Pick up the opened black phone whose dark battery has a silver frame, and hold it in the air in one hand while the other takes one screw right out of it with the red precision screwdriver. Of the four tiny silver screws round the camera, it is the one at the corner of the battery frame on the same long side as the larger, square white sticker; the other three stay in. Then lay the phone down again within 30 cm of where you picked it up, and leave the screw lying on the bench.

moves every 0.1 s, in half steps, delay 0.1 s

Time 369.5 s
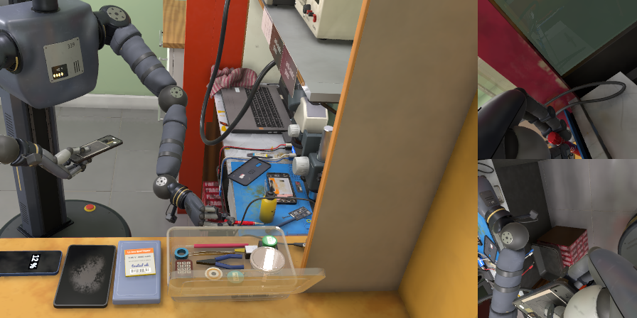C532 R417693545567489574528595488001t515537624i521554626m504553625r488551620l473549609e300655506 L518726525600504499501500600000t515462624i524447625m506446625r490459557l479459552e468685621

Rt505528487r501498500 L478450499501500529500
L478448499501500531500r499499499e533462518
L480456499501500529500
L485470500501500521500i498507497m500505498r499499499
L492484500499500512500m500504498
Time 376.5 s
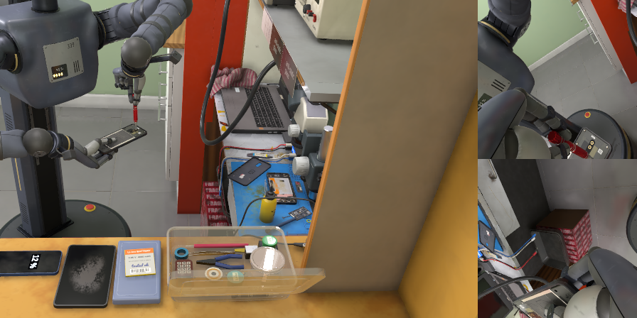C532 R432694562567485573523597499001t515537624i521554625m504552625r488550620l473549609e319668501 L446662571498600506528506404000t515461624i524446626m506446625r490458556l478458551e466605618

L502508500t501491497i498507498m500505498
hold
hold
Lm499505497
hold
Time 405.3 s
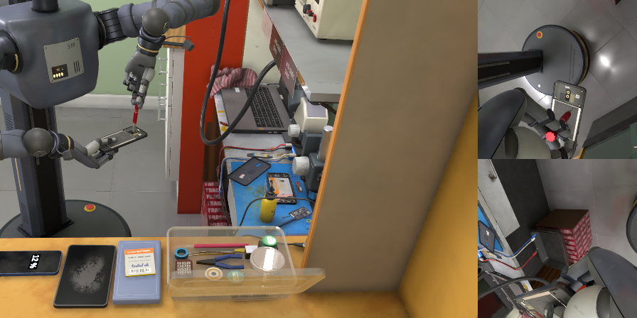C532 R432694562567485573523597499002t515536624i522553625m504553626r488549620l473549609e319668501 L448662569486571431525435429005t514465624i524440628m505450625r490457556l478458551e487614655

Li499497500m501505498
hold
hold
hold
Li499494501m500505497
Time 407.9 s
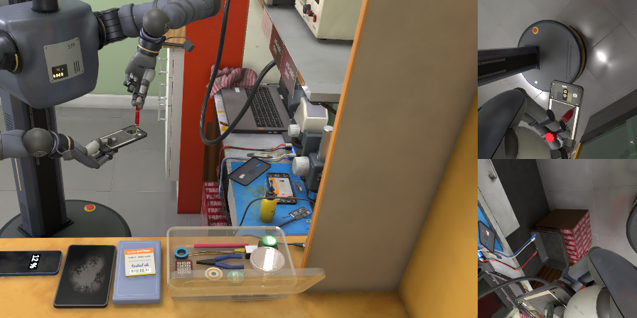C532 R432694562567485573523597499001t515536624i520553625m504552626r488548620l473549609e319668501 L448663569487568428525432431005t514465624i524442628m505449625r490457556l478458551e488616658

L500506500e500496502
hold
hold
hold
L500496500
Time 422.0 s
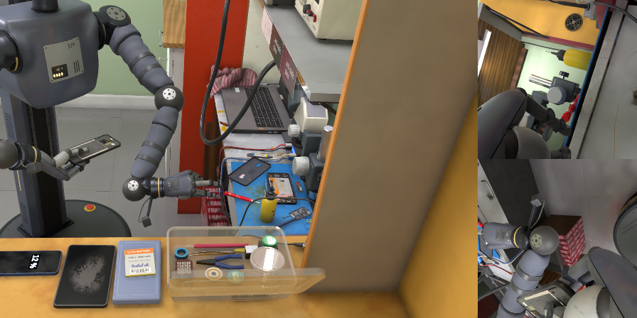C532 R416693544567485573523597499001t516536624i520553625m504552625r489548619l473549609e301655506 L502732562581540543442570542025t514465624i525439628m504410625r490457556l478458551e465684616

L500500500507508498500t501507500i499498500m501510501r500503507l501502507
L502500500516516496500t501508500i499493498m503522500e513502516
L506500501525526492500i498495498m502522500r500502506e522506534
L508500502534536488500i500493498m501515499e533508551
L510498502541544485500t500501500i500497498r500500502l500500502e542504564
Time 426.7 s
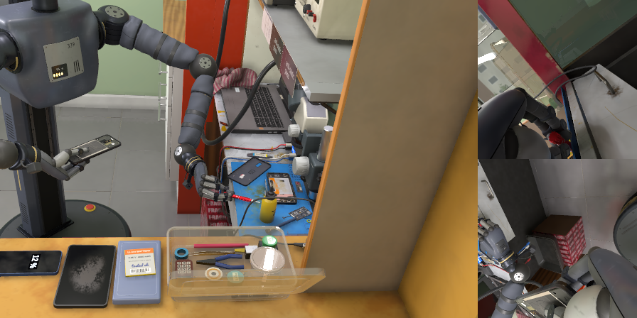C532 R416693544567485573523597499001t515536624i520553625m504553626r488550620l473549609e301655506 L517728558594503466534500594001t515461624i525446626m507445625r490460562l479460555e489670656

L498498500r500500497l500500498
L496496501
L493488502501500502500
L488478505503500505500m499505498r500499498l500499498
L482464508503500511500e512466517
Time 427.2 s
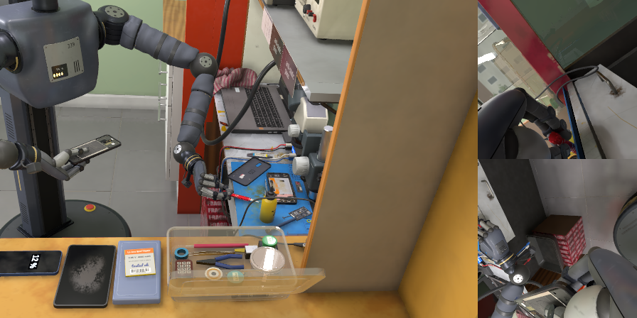C532 R416693544567485573523597499001t515536624i520553625m504553626r488550620l473549609e301655506 L516726558594505466534500594001t515462624i525446626m507445625r490460559l479460553e489670656

L475452510507500520500e516450527
L468440511511500530500t502491497r499499499l500499499e517434531
L464430512513500538500e515418531
L463424509516500545500
L461416507519500548500t501489496i498508497r500498499
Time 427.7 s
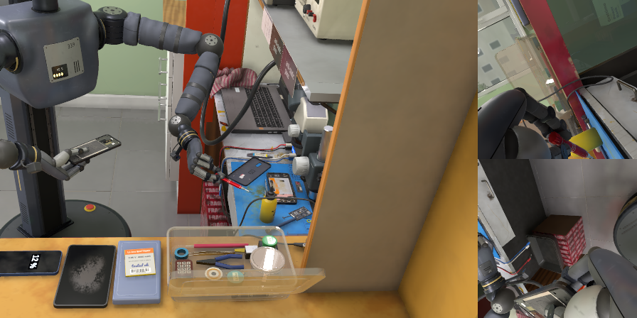C532 R416693544567485573523597499001t514536624i520553625m504553626r488550620l473549609e301655506 L508712561589532468534500594000t516462624i524446626m506446625r490459557l478458551e493655663

L461412507518500550500t501487496m500505498
L461414507518500552500t501487495i497509496m500506497e486370507
R500498502 L464422505519500548500
R501498504 L470434503517504539500
R505500505 L472448503517508533500i498508497e457386483
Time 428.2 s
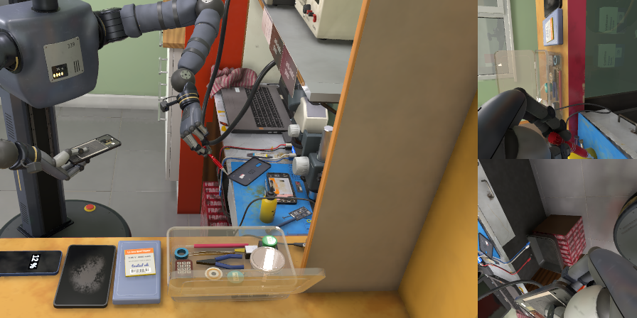C532 R416693544567485573523597499001t514536624i520553625m504553626r488550620l473549609e301655506 L497692563566571476536499593000t515461624i524446625m506446625r490457556l478458551e491623667

R507500506 L472456503516510529500e439370464
R505500505t504529487 L478462505513508522500e435386461
R503498505 L484472504511508515500e452430476
R504500507 L487482501508508510500t501490497m500505498e479474493
R506500508 L490484500506508508500t501492498i498507498m500504498e511514515
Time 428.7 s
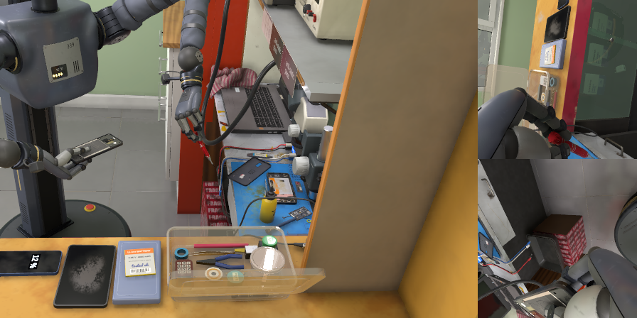C532 R418693545567485573523597499001t515536624i520553625m504553626r488550620l473549609e302656505 L490683564548585480544496590000t515461624i524446625m506446625r490457556l478458551e478596661

R506500508 L487486503506510510500e531542532
R506498508 L486486505508512510500t501491497i498506498
R504500507 L484484504508512510500
R503500505 L485484502506512510500
R503500505 L485484500506510508500
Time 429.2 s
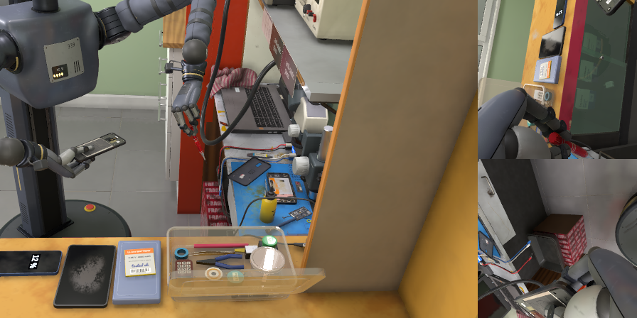C532 R419693547567485573523597499001t515536624i520553625m504553626r488550620l473549609e303658505 L487678564539590481553495585000t515462624i524447626m506446625r490457556l478458551e483604666

R508500508 L481480503510514511500
R517500516 L462460505519532521500
R522500526 L442442508529552532500e515532463
R526500529 L432436508533564535500e507520438
R525502531 L431442505529570532500t501488496i498507497m500505498e505528421
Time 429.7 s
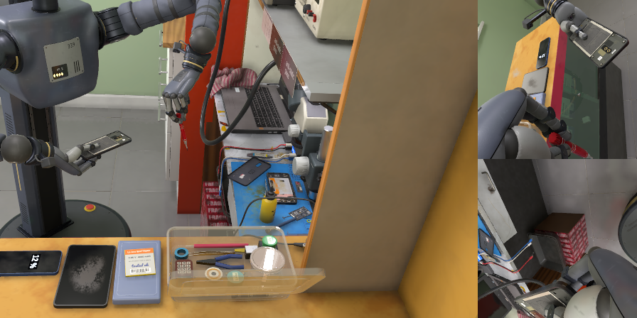C532 R423694552567485573523597499001t515536624i520553625m504553626r488550620l473549609e307661504 L476668566516598489577494564000t515462624i524447626m506446625r490457556l478458551e486611664

R525502531 L437458505521578522500t501487496i498508497e505542415
R525502531 L447474507511586513500t501486495m499506497e501550412
R526500529 L454486511504594507500e493542414
R522500526 L456492512501598504500t501487495i497509496e482526417
R516500518 L456494510499598504500m500506497e473508419
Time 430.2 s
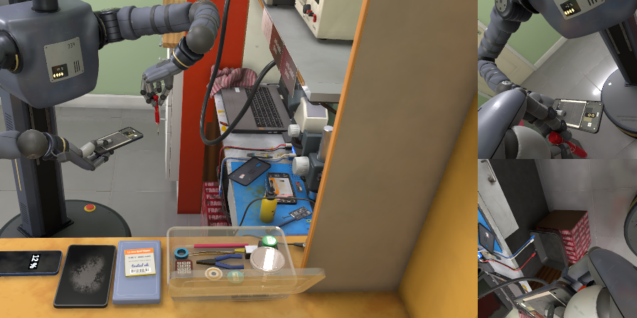C532 R430694560567485573523597499001t515536624i520553625m504553626r488550620l473549609e316667501 L460660569497600498599503490000t515461624i525447626m506446625r490457556l478458551e487621643

R509500513 L457496508498596501500e466492428
L461502507498590501500e466490438
L465506508500580500500t502490496i498507497m500505497e465478450
L474510506500564498500t502488496i498508497e465460467
L480512505499550498500t501489497m500505498e468456478
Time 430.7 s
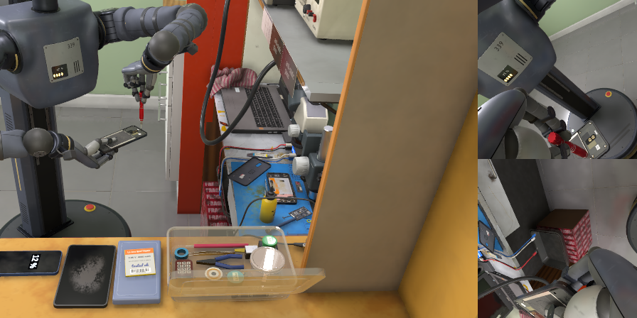C532 R432694562567485573523597499001t515536624i520553625m504553626r488550620l473549609e319669501 L450660571494600500560504420000t515461624i524447625m506446625r490457556l478458551e479620625

L486512505499534498500t501491498i498506498m500504499e479472486
L493508502500520500500m500504498e485484492
L498504501500510500500
L500500500i498507497
hold
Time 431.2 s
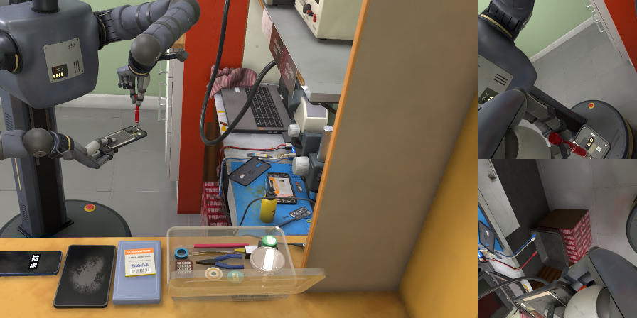C532 R432694562567485573523597499001t515536624i520553625m504553626r488550620l473549609e319669501 L448662572495600501540503408000t515461624i524446626m506446625r490457556l478458551e473613622

hold
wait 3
L498502501
L498504501498500500500
L500506500
Rt505529487m500496498 L500506500
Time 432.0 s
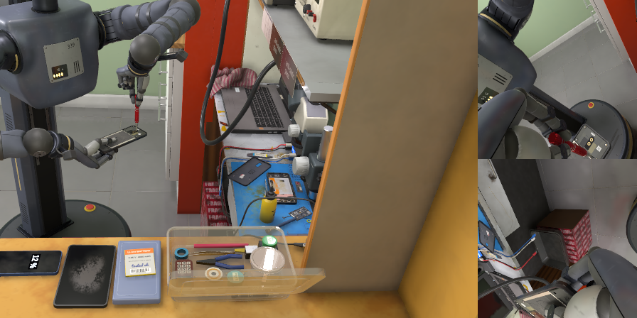C532 R432694562567485573523597499001t515536624i520553625m504553626r488550620l473549609e319669501 L447663572495600500540502408000t515461625i524447625m506446625r490457556l478458551e474613622

L500506502
L500504502
hold
hold
L498500500
L499500498
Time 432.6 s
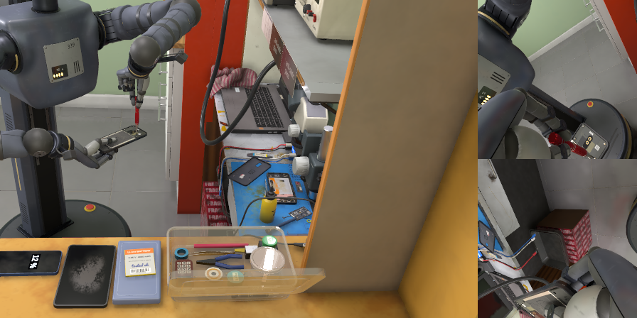C532 R432694562567485573523597499001t515536624i520553625m503553626r488550620l473549609e319669501 L447664572495600500540502408000t515461625i524447625m506446625r490457556l478458551e474613622

L499500498
hold
L500502502
L500504502
L500504500
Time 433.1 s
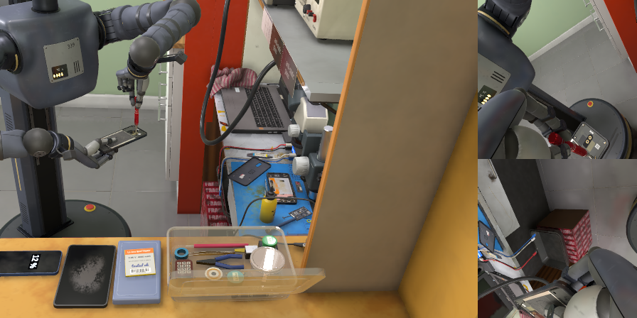C532 R432694562567485573523597499001t515536624i520553625m503553626r488550620l473549609e319669501 L447664571495600500540502408000t515461625i524447625m506446625r490457556l478458551e474614622

L500504500
L500506500
L500508502
L500508502
L500506500
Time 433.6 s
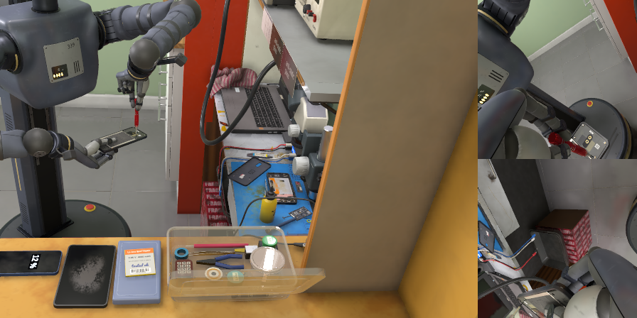C532 R432694562567485573523597499002t515536624i520553625m503553626r488549619l473549609e319669501 L447666571496600500540502408000t515461625i524447625m506446625r490457556l478458551e474614622

L500504500
hold
Lt501489496i498507497
Lt501488495i498508497m500505498
L500502500498496501500t501487495i498509497
L500502502498484501500m500506497
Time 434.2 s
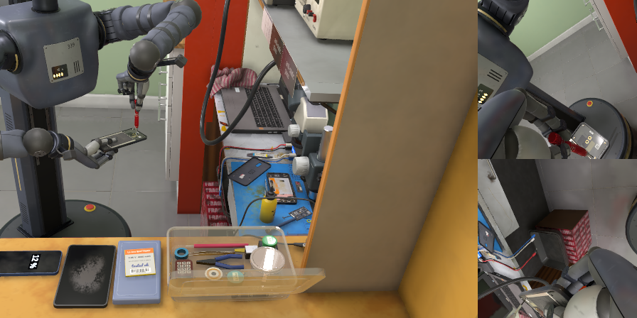C532 R432694562567485573522597499002t515536624i520554625m503552625r488549619l473549609e319669501 L447666571496600500540502408000t515461624i524446625m506446625r490457556l478458551e474615621

L501500504499470504500e514498520
L503500503499454504500
Rt503529487i499477488m501496498r501499500 L503500503501438504500e523500539
L501502502501432504500
L501502502501432504500
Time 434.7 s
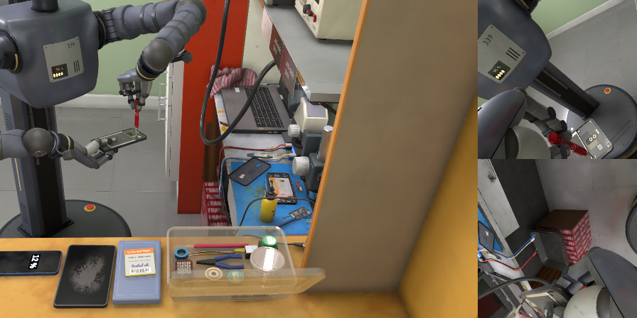C532 R432694562567485573522597499002t515536624i520554625m503552625r488549619l473549609e319668501 L447666572493600497569503427000t515461624i525448625m506445625r490457556l478458551e479615628

L501502504500432506500e538530561
L501500504500430506500e542550564
L503500503501430504500e535542566
L501500502501432504500
L500500502501432504500
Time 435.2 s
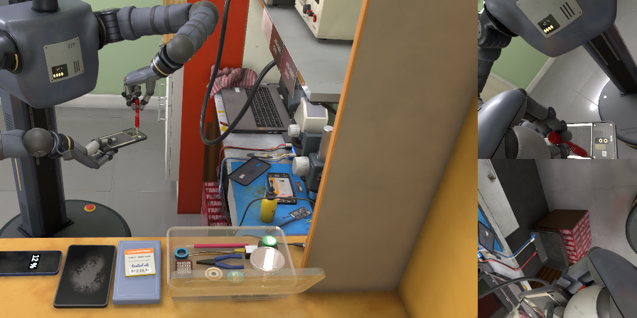C532 R432694562567485573522597499002t515536624i520554625m504553625r489549620l473549609e319668501 L448667572492599494598507484000t515461624i525448626m506445625r490457556l478458551e488622644

L499500504503430505500e509490572
L501500504503430505500
L499502504501432504500e498476567
L500502502501432504500
L500500502501432504500t503487495i497509496e485460554
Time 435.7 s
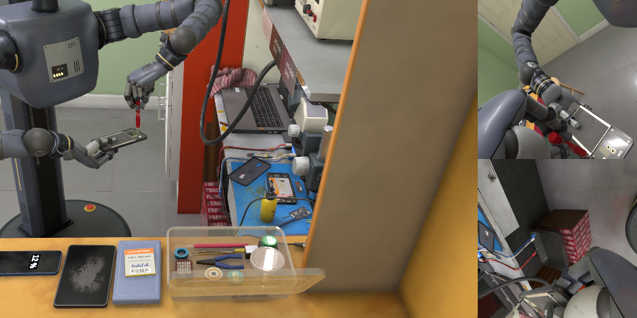C532 R432694562567485573522597499002t515536624i520554625m504553625r489549620l473549609e319668501 L448667573493599491588510546000t515461624i525448626m506445625r490457556l478458551e490619662

L498500501503430505500
Rr499500500 L498500501503430505500e467432535
L498500501501432504500t503488496i497508497
L496500499501432504500t503487495e427384504
Rr500498499 L496500499503432505500
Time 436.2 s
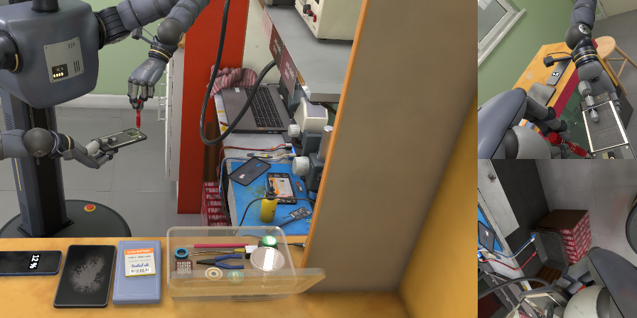C532 R432694562567485573522597499002t515536624i520554625m504553625r488550620l473549609e319668501 L448667573496599489548512587000t515461624i525448625m506446625r490457556l478458551e482603674

L496500499503436505500i497509496e349344452
L500500500501448504500e356380448
L501500502501464502500e402434463
L501502502503472503500e448470479
L503502503501474502500
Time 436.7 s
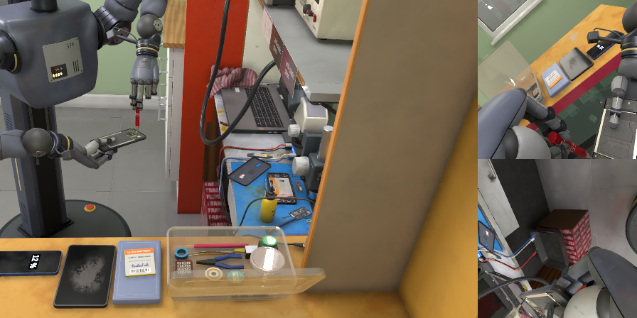C532 R432694562567485573523597499002t515536624i520553625m504553625r488550620l473549609e319668501 L447667573498599489493511599000t515461624i524447625m506446625r490457556l478458551e452572665

L500500500500474502500
L499498498501470502500e524512502
L499500498503452503500e531516493
L498500500503438505500e530518479
L498500500501432504500e524516463
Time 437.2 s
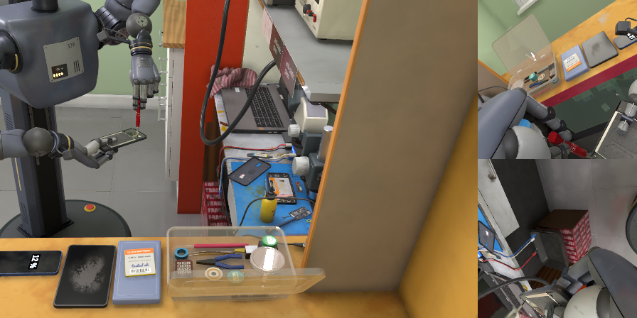C532 R432694562567485573522597499002t515536624i520553625m504553625r488550620l473549609e319668501 L447667573499600490463509593000t515461624i524447625m506446625r490457556l478458551e453573664

L499502498503430503500e519516449
L499502498503430505500e507514440
L499500498503430505500e491504438
L498500500505430505500e496512433
L496502499505432505500e504522433
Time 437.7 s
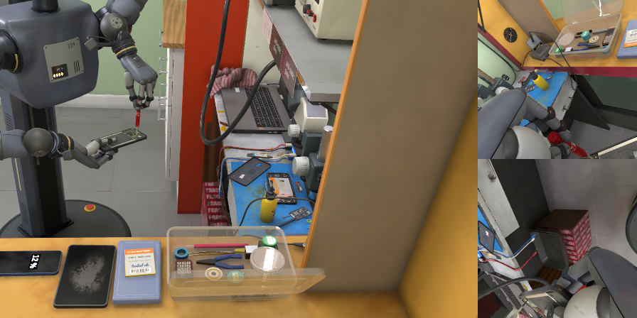C532 R432694562567485573522597499002t515536624i520553625m504553625r488550620l473549609e319668501 L448667573501600492414505552000t515461624i524447625m506446625r490457556l478458551e456577651

L499502498503432505500
L500502498503432505500
L499502498505432505500
L499500498505430505500
L500500498503430503500
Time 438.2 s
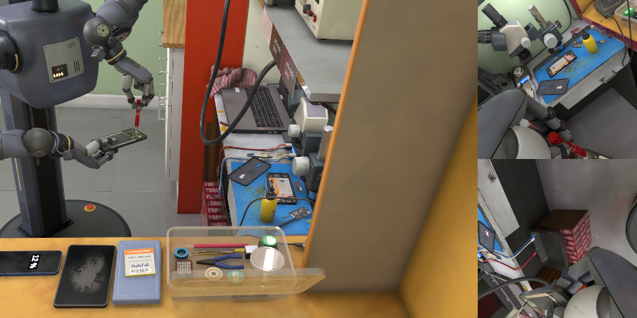C532 R432694562567485573522597499002t515536624i520553625m504553625r488550620l473549609e319668501 L447667572500600496401500490000t515461624i524447625m506446625r490457556l478458551e452579635

L502502499503432503500
L502502499503432505500e516534461
L502500500503432505500e535546466
L502502500503432505500e534546471
L502502499503436505500
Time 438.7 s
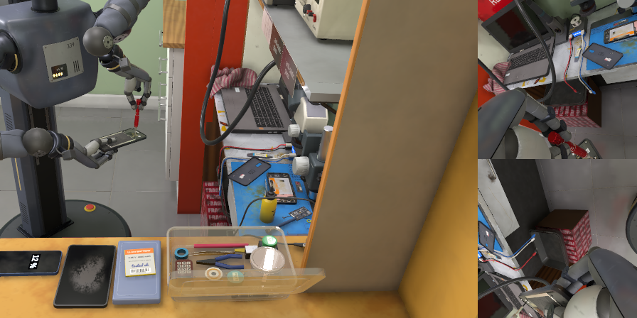C532 R432694562567485573523597499002t515536624i520553625m504553625r488550620l473549609e319668501 L447666572498600499427498431000t515461624i524447625m506446625r490457556l478458551e453586624

L502502500501450502500e502514484
L500500500501466502500e484492492
L500500500500482502500t502491497i498508497m500504498
Lt502492498i498507498
hold
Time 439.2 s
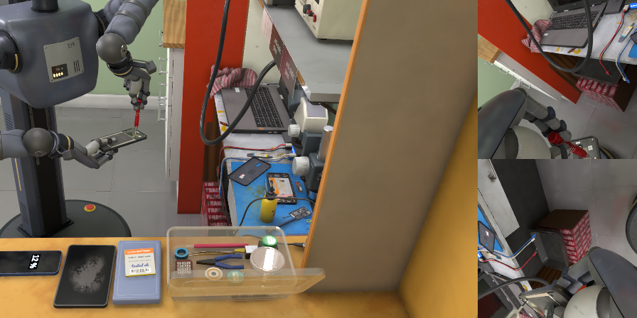C532 R432694562567485573523597499002t515536624i520553625m504553625r488550620l473549609e319668501 L447666572496600499461498408000t515461624i524447625m506446625r490457556l478458551e453589620

Li498507497m500504499
L500500500t502491497
L500494500t502489496i497508496m500504498
L500490500t502487496m500505498
L500488502t502491497i497507497m500504498
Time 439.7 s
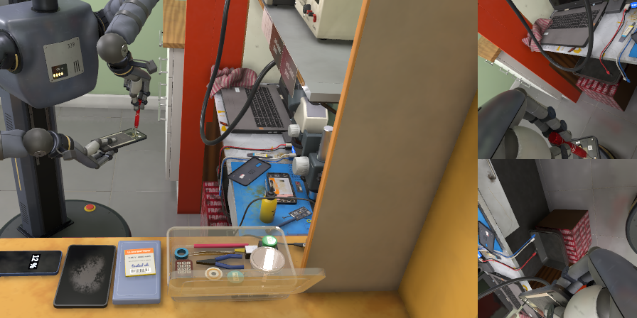C532 R432694562567485573522597499002t515536624i520553625m504553625r488550620l473549609e319668501 L448666572496600499461498408000t516462624i524447625m506446625r490457556l478458551e453589620

L500488502500506498500m500503498e503500505
L495490503500526492500t501492497i498508497e509504504
L491494502497550487500t500490497i499506498m500504498e510500509
Rt503529487r501496499 L493496502495576486500e494478523
L497498503496594491500t501489497i499507498m499505498e490466541
